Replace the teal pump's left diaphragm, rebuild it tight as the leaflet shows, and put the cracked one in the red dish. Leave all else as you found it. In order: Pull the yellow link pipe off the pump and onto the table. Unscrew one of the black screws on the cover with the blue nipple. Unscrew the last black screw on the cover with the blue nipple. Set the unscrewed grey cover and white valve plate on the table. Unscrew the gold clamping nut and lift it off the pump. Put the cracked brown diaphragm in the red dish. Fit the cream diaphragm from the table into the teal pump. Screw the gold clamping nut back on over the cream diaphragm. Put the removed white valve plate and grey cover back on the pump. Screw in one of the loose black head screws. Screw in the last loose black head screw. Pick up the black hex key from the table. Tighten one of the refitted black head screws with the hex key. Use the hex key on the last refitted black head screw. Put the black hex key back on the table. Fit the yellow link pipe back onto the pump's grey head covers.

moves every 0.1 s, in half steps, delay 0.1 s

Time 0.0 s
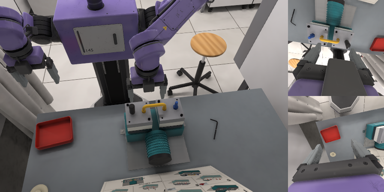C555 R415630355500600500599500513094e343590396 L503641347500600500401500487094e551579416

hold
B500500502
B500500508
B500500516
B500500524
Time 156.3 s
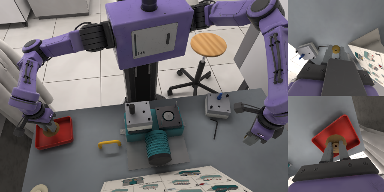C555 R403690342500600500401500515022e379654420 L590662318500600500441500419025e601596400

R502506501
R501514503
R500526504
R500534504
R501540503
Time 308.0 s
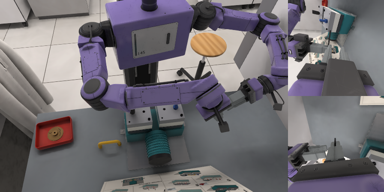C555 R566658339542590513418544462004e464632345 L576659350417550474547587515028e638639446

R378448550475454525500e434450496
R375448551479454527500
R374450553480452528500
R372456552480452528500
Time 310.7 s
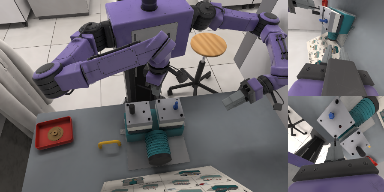C555 R512653361500600500459500409004e432618347 L576659350417550474547587515028e638639446

R500520500
R500512500498500499500
hold
hold
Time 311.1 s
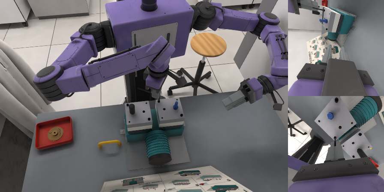C555 R512657360500600500459500409004e431620346 L576659350417550474547587515028e638639446

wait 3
R499502502
hold
R499504502500502500500
R499504502500516500500
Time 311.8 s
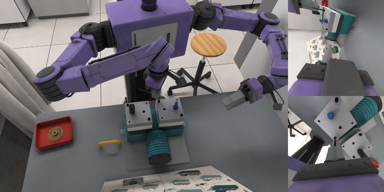C555 R512658360500600500459500409004e431620346 L576659350417550474547587515028e638639446

R501504503500530500500
R503504504500542500500
R503504504500548500500
R503504504502550501500
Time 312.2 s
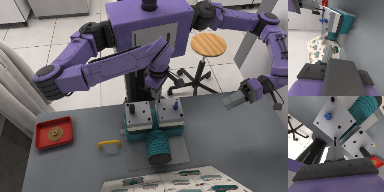C555 R512658361501600500447500415004e431619347 L576659350417550474547587515028e638639446

R503502504502550501500
R503502504502550501500
R503504504500548500500
R503504504500548500500
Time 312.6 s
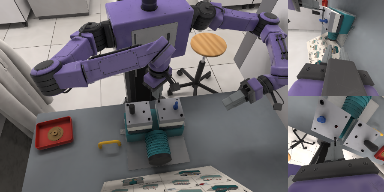C555 R513658362500600500426500433004e431615348 L576659350417550474547587515028e638639446

R503502504500550500500
R504502502502550501500
R504502502502550501500
R504504502500550500500
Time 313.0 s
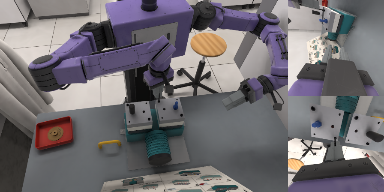C555 R514658362501600500410501456004e431611349 L576659350417550474547587515028e638639446

R504504502500550500500
R505500503500550500500
R505500503500548500500
R504500502499548502500
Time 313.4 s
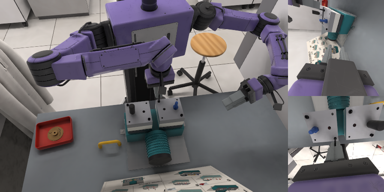C555 R515659362501600500402501482004e431607350 L576659350417550474547587515028e638639446

R504502500500550500500
R504504500502550501500
R504506500502550501500
R504506500502550501500
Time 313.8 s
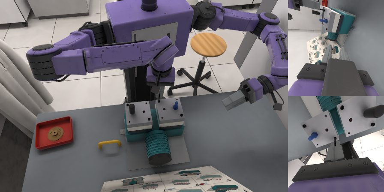C555 R515659362501600499400501510004e432603351 L576659350417550474547587515028e638639446

R504504500500550500500
R504504500500550500500
R504504500500550500500
R505504498502550501500
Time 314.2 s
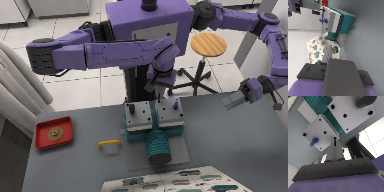C555 R516659362500600499407501537004e433598353 L576659350417550474547587515028e638639446

R504502497502550501500
R504504497502550501500
R504502497500550500500
R503504499500542500500
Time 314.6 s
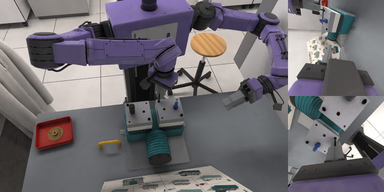C555 R517659362500600500420500560004e434595355 L576659350417550474547587515028e638639446

R503504499500532500500
R502502501500524500500
R500502500500520500500
R500504500500518500500
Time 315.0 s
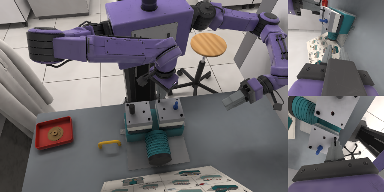C555 R518659361500600499433501574004e435592357 L576659350417550474547587515028e638639446

R500504500500518500500
R500504500500518500500
R500502500502520501500
R500504500502520501500
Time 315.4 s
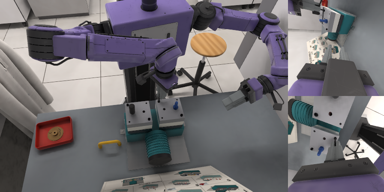C555 R518659361501600499440501580004e435591358 L576659350417550474547587515028e638639446

R502504501502520501500
R502502501500518500500
R502504501500520500500
R500504500500520500500
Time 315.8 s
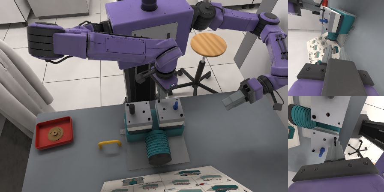C555 R518659361501600500448501585004e435589358 L576659350417550474547587515028e638639446

R500502500502520501500
R500504500502520501500
R500504500502520501500
R500502500500520500500
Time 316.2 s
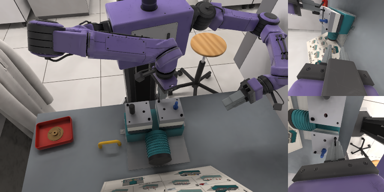C555 R518659361501600500456501590004e435588359 L576659350417550474547587515028e638639446

R500504500500520500500
R500500500500498500500
hold
hold
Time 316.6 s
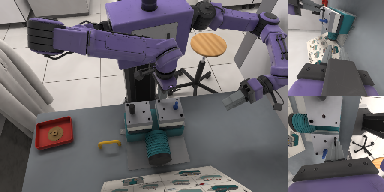C555 R518659360501600499463501593004e436587360 L576659350417550474547587515028e638639446

hold
hold
R499498502500498500500
R499498502502496501500
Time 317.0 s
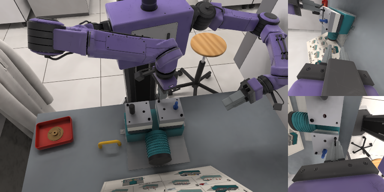C555 R518659360501600500460501591004e436587360 L576659350417550474547587515028e638639446

hold
R499498502502496501500
R499496502
R499492502
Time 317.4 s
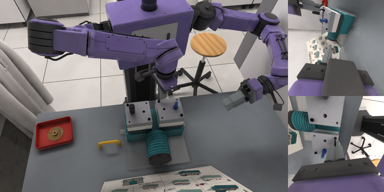C555 R518659361500600500458500591004e436588360 L576659350417550474547587515028e638639446

R501484503
R503474499500498500500
R516460491499488502500
R530450478500476500500
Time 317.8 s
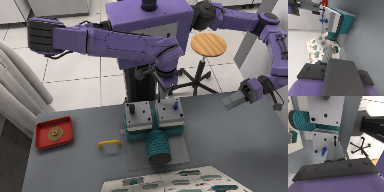C555 R518656361500600500457500590004e436587360 L576659350417550474547587515028e638639446

R552446462500462500500e547504489
R569450448500450500500e563516479
R579474442498444499500e575530470
R579502442498444499500
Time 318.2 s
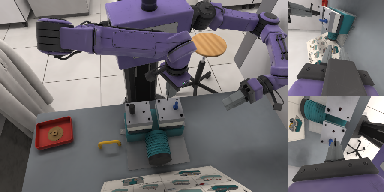C555 R527648354500600501438499579004e442587359 L576659350417550474547587515028e638639446

R564524453498452499500
R546530465498464499500
R526522480499478497500
hold
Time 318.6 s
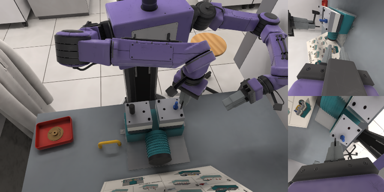C555 R537650347499600500420499560004e453593355 L576659350417550474547587515028e638639446

hold
R500502500
hold
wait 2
R498508499
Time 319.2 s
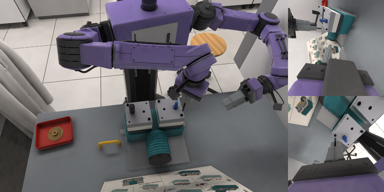C555 R538651346500600500419500558004e454594354 L576659350417550474547587515028e638639446

R500514500
R500526500
R500530500
R500528500
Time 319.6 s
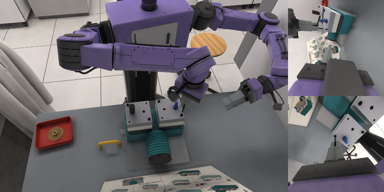C555 R538654346500600500419500558004e454595353 L576659350417550474547587515028e638639446

R501520498
R500510500
hold
hold
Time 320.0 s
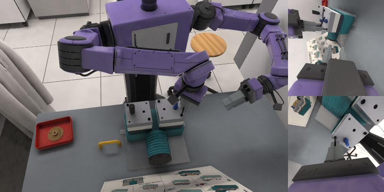C555 R538657346500600500419500558004e454597352 L576659350417550474547587515028e638639446

hold
R500502500
hold
R500504500
R498504499499500502500
R500506500499508502500
R501506498500524500500
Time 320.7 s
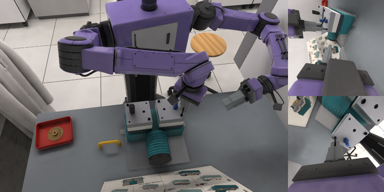C555 R538658346500600500419500558004e454597352 L576659350417550474547587515028e638639446

R504506497500538500500
R504506497500546500500
R504504497500548500500
R505504496502552501500
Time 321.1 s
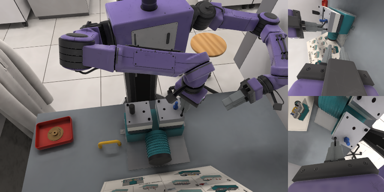C555 R538658346500600499429500570004e455595354 L576659350417550474547587515028e638639446

R502504496503546499500
R502504496500538500500
R501504498500528500500
R501504498500522500500
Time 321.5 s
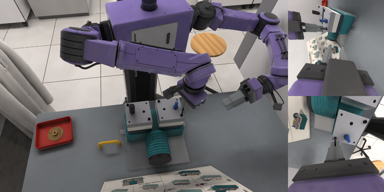C555 R539658345500600500448500585004e457592356 L576659350417550474547587515028e638639446

R501502498501520498500
R501504498501520498500
R501504498501520498500
R501504498502520501500
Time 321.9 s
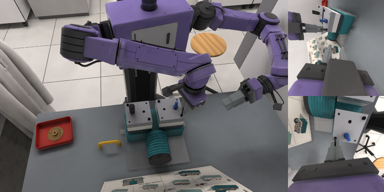C555 R539658345500600499457500590004e457590357 L576659350417550474547587515028e638639446

R501502498502520501500
R501504498502520501500
R501504498500520500500
R501504498500520500500
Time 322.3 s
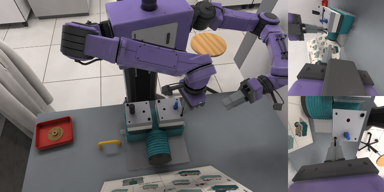C555 R539658344500600500465500594004e458589357 L576659350417550474547587515028e638639446

R501504498500522500500
R501502498500522500500
R501504498500522500500
R501504498501520498500
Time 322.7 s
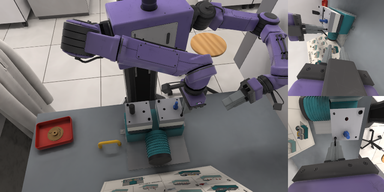C555 R539658344499600500474500597004e458588358 L576659350417550474547587515028e638639446

R501504498501520498500
R501504498501520498500
R501504498500522500500
R501502498500522500500
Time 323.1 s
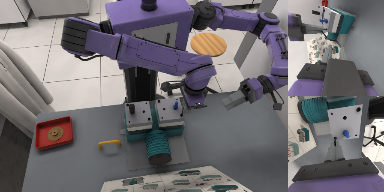C555 R539658344500600500483500599004e459587359 L576659350417550474547587515028e638639446

R501504498500522500500
R500500500500494500500
hold
hold
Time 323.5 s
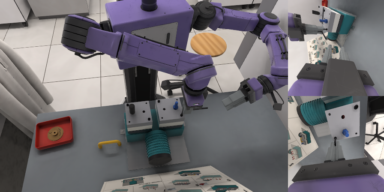C555 R539658344500600499490500600004e459586360 L576659350417550474547587515028e638639446

hold
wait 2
R500502500
R499504502
hold
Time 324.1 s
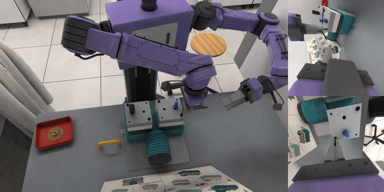C555 R539658344500600500485500599004e459587360 L576659350417550474547587515028e638639446

R500504500500506500500
R500504500500516500500
R501502498500524500500
R501502498500530500500
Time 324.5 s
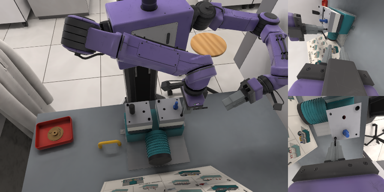C555 R539658344500600499488501599004e459586360 L576659350417550474547587515028e638639446

R499504497501534498500
R500500500500498500500
hold
hold
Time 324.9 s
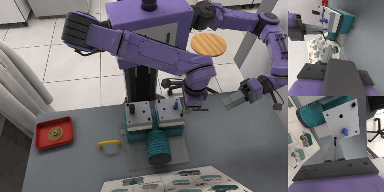C555 R539658343500600499499501600004e460585361 L576659350417550474547587515028e638639446

hold
hold
R500498500501496498500
R500498500501494498500
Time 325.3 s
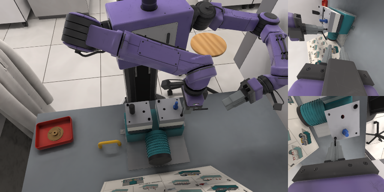C555 R539658344499600499493501600004e460585361 L576659350417550474547587515028e638639446

hold
hold
R500496500500498500500
R502492501
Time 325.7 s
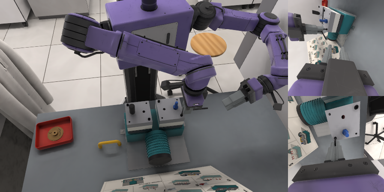C555 R539658344500600500490500600004e459586361 L576659350417550474547587515028e638639446

R503484499501496498500
R507476499502490496500
R521472495503468490500
R539476491502442483500e499534472
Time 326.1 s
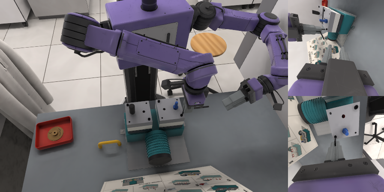C555 R540656343501600500487500599004e459585361 L576659350417550474547587515028e638639446

R559492486500414475500e502558458
R573510482497396467500e508580447
R579524479493386462500e509592448
R581532480488382459500e510600451
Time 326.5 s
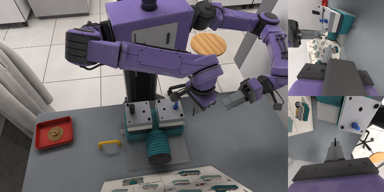C555 R550654342514599505443504582004e459593355 L576659350417550474547587515028e638639446

R584536479481382456500
R583536481475384453500
R583536481469386452500
R578534481466394453500e519598481 L498500499
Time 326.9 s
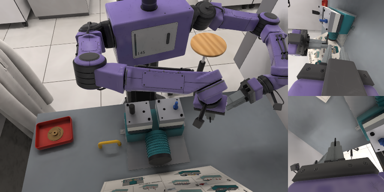C555 R563660338532594511408528529004e462609348 L576659350417550474547587515028e638639446

R568528484468412458500 L490506497
R550522488474436468500 L482510495
R531514494484462480500 L474516493
L472516494
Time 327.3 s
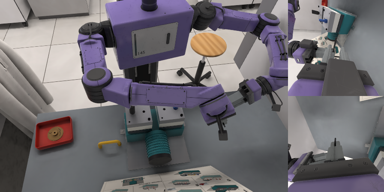C555 R573665336546588515415548479004e466622346 L575660349417550474547587515028e638639446

L478512495
R502500501499498497500
hold
hold
